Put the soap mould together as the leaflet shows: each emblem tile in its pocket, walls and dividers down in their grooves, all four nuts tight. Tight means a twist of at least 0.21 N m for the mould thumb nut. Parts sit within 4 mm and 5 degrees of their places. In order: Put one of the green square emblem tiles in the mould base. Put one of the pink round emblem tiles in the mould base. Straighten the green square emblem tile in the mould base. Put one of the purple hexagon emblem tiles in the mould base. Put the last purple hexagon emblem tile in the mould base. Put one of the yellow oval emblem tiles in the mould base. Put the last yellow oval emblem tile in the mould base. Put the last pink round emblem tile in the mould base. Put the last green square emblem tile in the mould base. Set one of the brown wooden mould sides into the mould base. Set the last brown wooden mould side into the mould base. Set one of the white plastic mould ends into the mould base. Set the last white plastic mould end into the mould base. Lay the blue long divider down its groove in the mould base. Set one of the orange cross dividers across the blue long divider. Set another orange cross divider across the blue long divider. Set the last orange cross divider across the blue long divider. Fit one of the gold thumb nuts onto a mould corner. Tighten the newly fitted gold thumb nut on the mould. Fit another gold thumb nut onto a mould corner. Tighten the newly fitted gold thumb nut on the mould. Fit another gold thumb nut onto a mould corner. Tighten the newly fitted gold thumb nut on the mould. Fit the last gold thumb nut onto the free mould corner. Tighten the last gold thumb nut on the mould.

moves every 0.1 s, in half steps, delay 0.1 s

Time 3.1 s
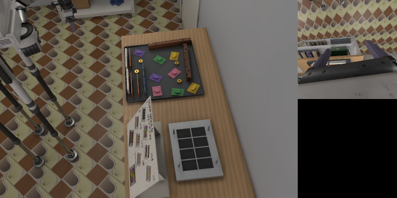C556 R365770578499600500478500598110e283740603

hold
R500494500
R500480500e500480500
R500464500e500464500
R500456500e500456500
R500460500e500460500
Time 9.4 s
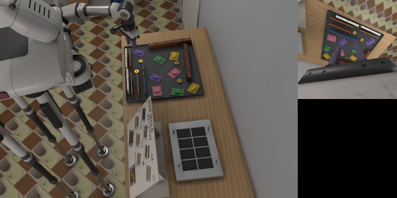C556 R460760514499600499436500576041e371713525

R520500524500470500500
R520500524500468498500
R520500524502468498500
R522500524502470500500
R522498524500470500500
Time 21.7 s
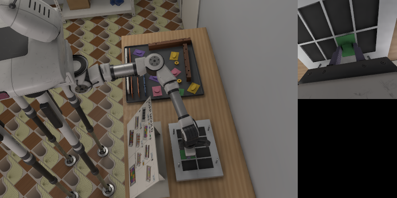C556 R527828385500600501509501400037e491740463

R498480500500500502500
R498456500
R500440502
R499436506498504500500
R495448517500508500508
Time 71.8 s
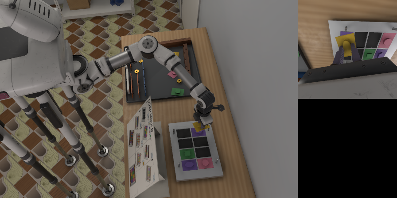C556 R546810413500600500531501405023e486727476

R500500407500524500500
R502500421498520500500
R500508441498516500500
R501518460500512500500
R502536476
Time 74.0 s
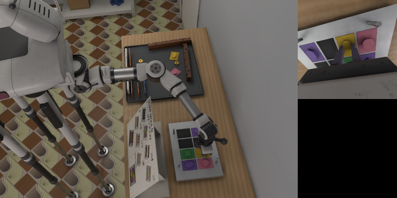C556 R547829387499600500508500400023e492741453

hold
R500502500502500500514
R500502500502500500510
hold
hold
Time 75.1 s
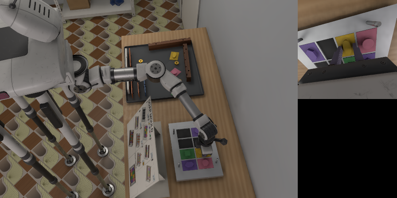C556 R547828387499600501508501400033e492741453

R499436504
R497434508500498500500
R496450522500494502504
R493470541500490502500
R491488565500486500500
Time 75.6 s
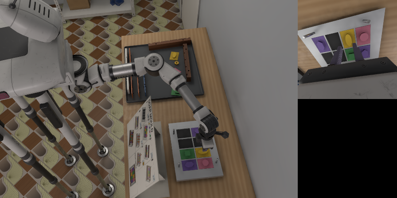C556 R547813389499600501510501401033e491732457

R487496587500482500500
R484500603500480500500
R483502609500478500500
R483500611500476500500
R483500611500476502500
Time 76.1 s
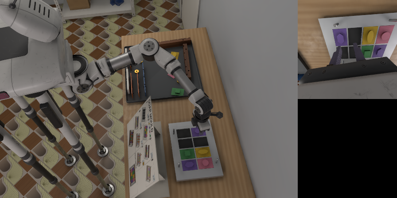C556 R543812413500600501527501404037e485727477

R483500611500478502500
R483500611500478500500
R483500611500476500500
R482500613502476500500
R483500611502476500500
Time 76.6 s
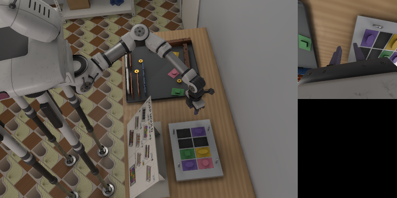C556 R538812442500600500547500412037e473723498

R483500611500476500500
R483502611500478502500
R482500613500478502500
R483500611500476500500
R481500610500476500500
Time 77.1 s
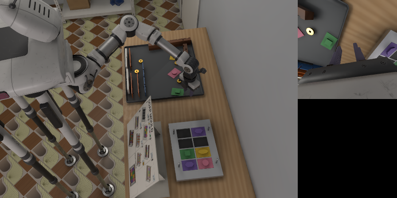C556 R534812472499600500565501424037e459721512

R481500610500478500500
R483500611502478500500
R483500611502476500500
R483500611500476500500
R481500610500476500500
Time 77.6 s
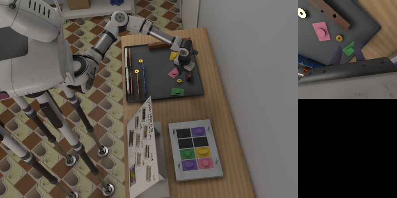C556 R529812502499600500580501440037e447721521

R481500610500478500500
R483500611500478500500
R483500611500476500500
R483500611502476500500
R481500608502478498500
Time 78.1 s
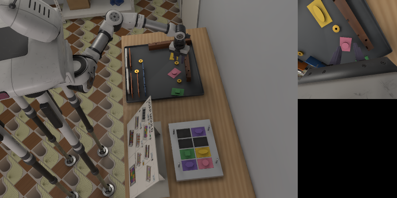C556 R524812532499600499591500459037e439724526

R483504599500480498500
R487510585500482500500
R490526567502486500500
R493544550502490500500
R494558532500494500500
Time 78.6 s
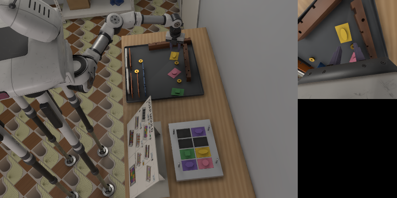C556 R520814556500600500597500476037e438731527

R497560516500496500500
R499548506
R502530502
R500514500
hold
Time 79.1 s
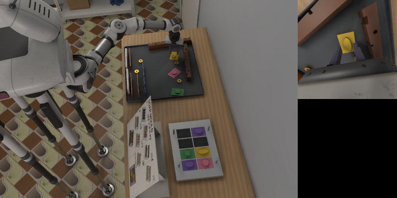C556 R520827561499600499598500479037e441740527

R500500500
hold
hold
hold
R500512500502502498500
R502522500
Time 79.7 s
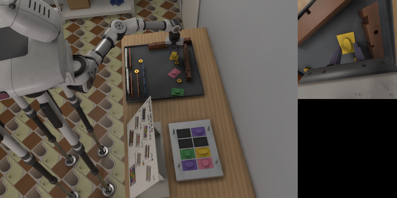C556 R520828561500600500598500479037e441740527

R502522500
R502514500
R500508500
hold
hold
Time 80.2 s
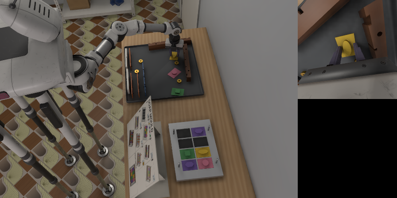C556 R520832561500600501598500478037e442743527

R500498500500500500479
hold
R500500500
hold
hold
hold
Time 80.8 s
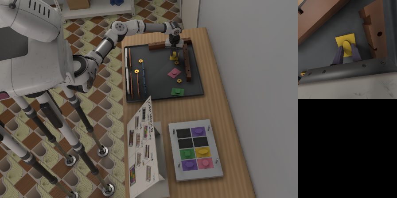C556 R520832561500600501598500478023e442743527

hold
hold
R500500500500500500493
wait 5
R500494500
R500482500
R500460500
R500442498
R499426492500502500500
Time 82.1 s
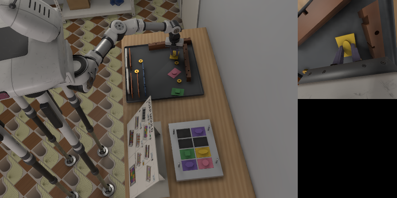C556 R520828561500600501598500478023e441740527

R499424482500504500500
R501434462498508500500
R502454440498514502500
R504476419500520502500
R507490404500522500500
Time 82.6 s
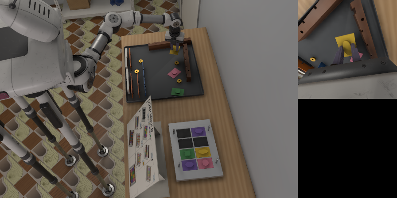C556 R520811553500600500596500472023e436728528

R506498395500524500500
R505500391500524500500
R505502391498524502500
R505502391498524502500
R505500391500524500500
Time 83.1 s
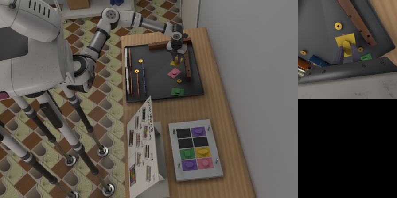C556 R521810525500600501588500452023e436721526

R505498391500524500500
R505500391498526502500
R505500391498526502500
R505500391500524500500
R505500391500524500500
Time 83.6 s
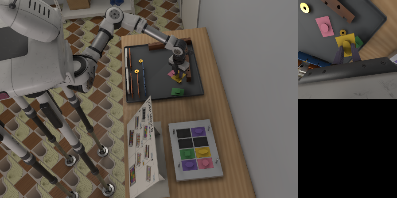C556 R522810499500600500576500435023e443717522

R505500391500524500500
R505500391500524500500
R505500391500524500500
R505500391498524502500
R503500391498526502500
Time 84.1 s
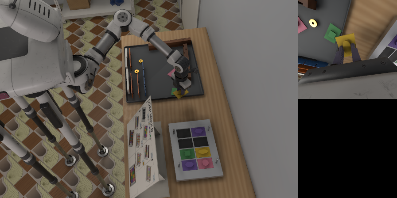C556 R524810467500600501557501418023e455716514

R503500391500526500500
R505500391500524500500
R505500391500524500500
R505500391498524500500
R505500391498524500500
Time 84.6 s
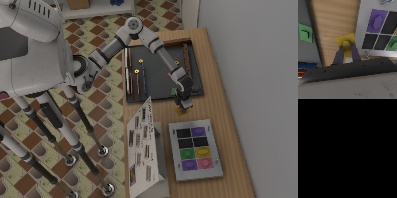C556 R525810437499600501537501407023e469718500

R504500393500524500500
R503498399500522500500
R504498409498520500500
R503502423498518500500
R502510443500514500500
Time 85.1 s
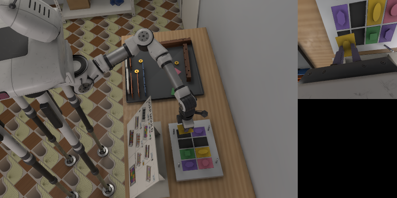C556 R526810410499600500516500401023e481721483

R501518462500508500500
R502536478500504500500
R500552490
R500556498
R500552498
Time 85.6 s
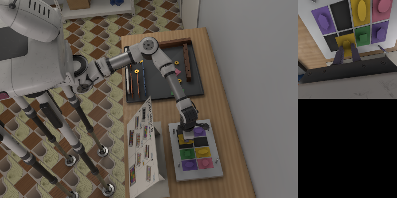C556 R526817401498600501509501400023e486727475

R500536500
R500520500
R502508500
hold
hold
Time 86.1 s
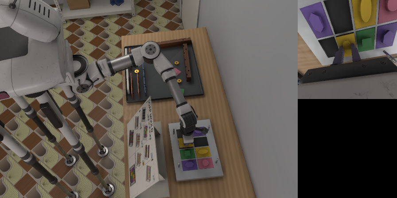C556 R526826400499600500509500400023e487731474

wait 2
R500502500500502498500
R498506500
R498512500
R498514500
R500512500
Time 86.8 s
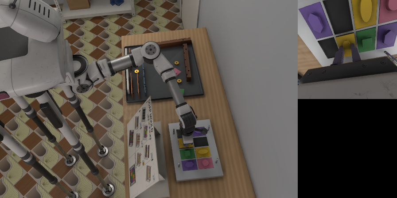C556 R526827400500600500508500400023e487732474

R500508500
R500504500
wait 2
R500502500500500500514
R500502500500500500510
hold
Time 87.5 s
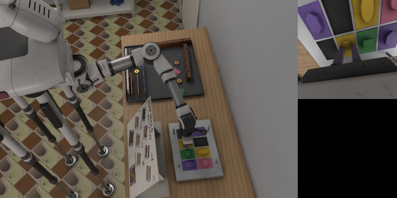C556 R526829400500600500508500400023e488733474

hold
hold
hold
R500496500
R500490500
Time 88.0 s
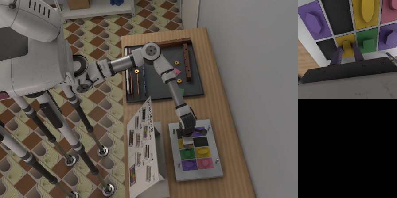C556 R526829400500600500508500400033e488733474

R500472500
R500450500
R499438504
R499436508
R499448520500496502512
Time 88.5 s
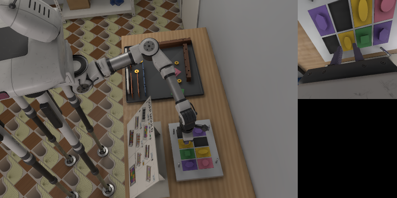C556 R526818401500600500508500400033e486727475

R497470538500492502500
R495488562500488500500
R495496584500486500500
R495498601500484500500
R494500606500482500500
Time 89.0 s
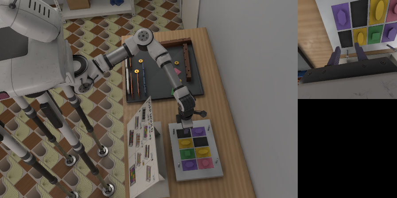C556 R525812414500600500516500401045e480721486

R493502608502482500500
R493500610502482500500
R493500610500482500500
R493500610500480500500
R493502608500480502500
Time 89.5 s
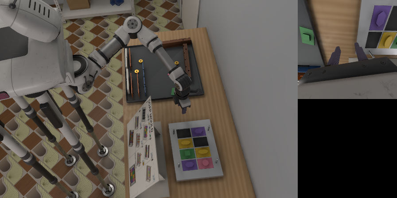C556 R523812443500600500532500405045e466718504

R493500608500482500500
R493500610500482500500
R493500610500482500500
R493500610502482500500e449504536
R493500610502480500500e449508534
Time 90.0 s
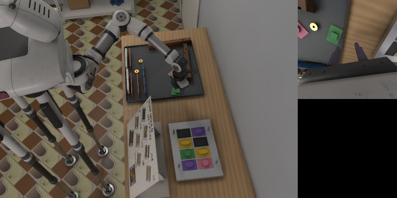C556 R521812472500600499548500413045e451717517

R493500608500480500500e454508529
R493500608500482500500
R493500608500482500500
R492500606500482500500
R493504596500484500500
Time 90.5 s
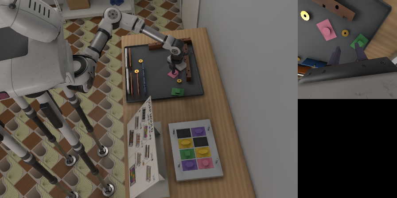C556 R520812504500600499564500424045e439719524

R494512582502486500500
R497528566502488500500
R498546546500492500500
R499556530500496500500
R499558516
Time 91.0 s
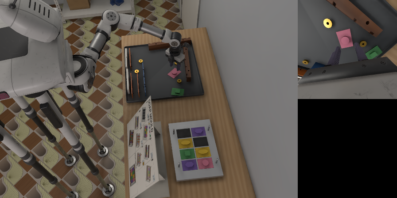C556 R518819522500600499572500431045e435725528

R499546504
R500528500
R500512500
R500506500
hold
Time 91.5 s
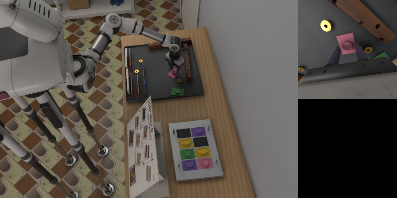C556 R518828524500600500572500431045e436731528

hold
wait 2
R498510500
R498518500500500498500
R498520500
R498514502
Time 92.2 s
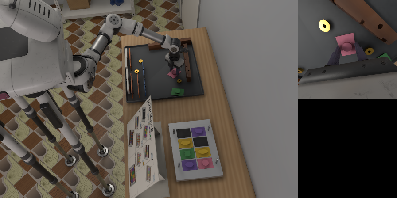C556 R518831523500600500572500431045e436732528

hold
hold
R500500498500500500479
hold
R500500500
hold
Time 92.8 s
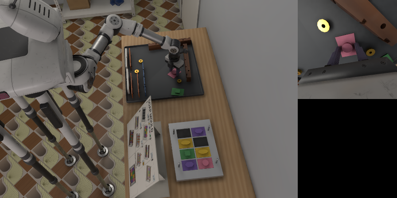C556 R518832523500600500572500431045e436733528

hold
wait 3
R500492500
R500482500
R500458500
R500438498
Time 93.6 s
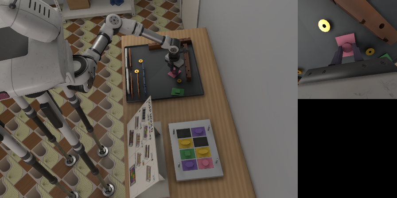C556 R518830524501600500572500431030e436732528

R500424490
R502424476500504500500
R504440454500510502500
R504460430500514502500
R506480410500516500500
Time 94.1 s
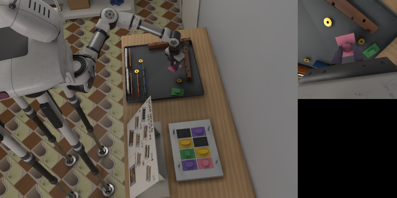C556 R518814520501600500571500430030e434721527

R508494398500520500500
R509500390500522502500
R509500388500522502500
R507500388500520500500
R507500388500520500500
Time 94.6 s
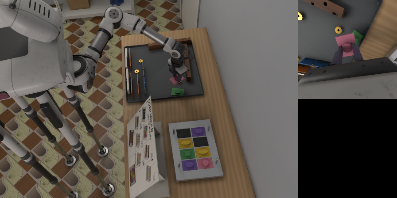C556 R520810491500600501556501417030e442717522

R507500388500522500500
R507500388498522500500
R507500388498522500500
R507500388500522502500
R507500388500520502500
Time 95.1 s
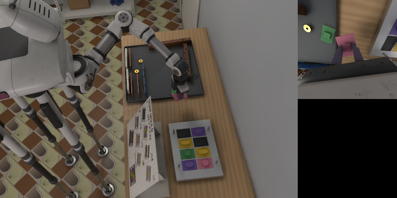C556 R522810461500600500538500408030e456716513

R507500388500520500500
R507500390500522500500
R507498392498522500500
R507500402498518500500
R505502416500514500500
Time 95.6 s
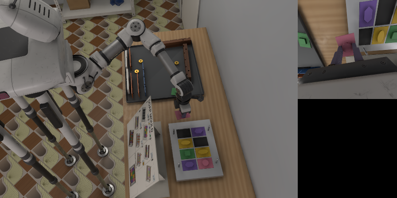C556 R524810431499600501519501402030e472719498

R503506436500512500500
R504514456500510500500
R502534476
R502552488
R501558494
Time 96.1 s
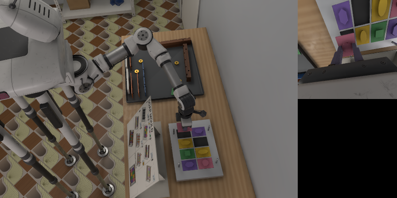C556 R525814416499600501509501400030e480722487

R500554500
R500538500
R500522500
R500508500
hold
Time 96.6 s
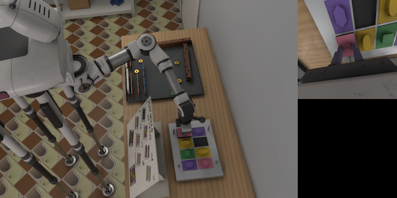C556 R525825415499600501509501400030e482729485

R500500500
hold
hold
R500504500498502500500
R498506500
R498510500
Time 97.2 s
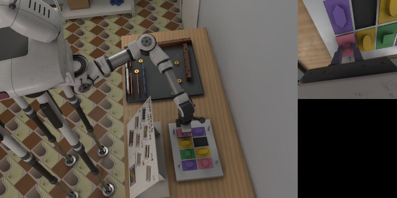C556 R525826415499600500509500400030e482730485

R500512500
R500512500
R500508500
hold
hold
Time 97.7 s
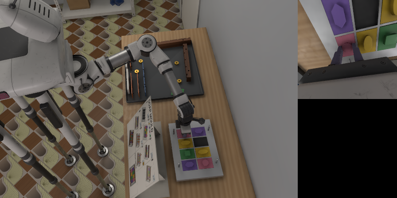C556 R524829415499600500508500400030e483731485

R500502500500500500514
R500502500500500500510
hold
R500502500
R500496500
R500490500
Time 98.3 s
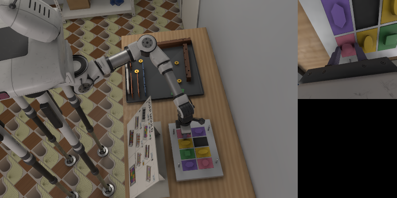C556 R524829415499600500508500400043e483731485

R500474500
R500454500
R500440502
R499436506
R499448518500502500493
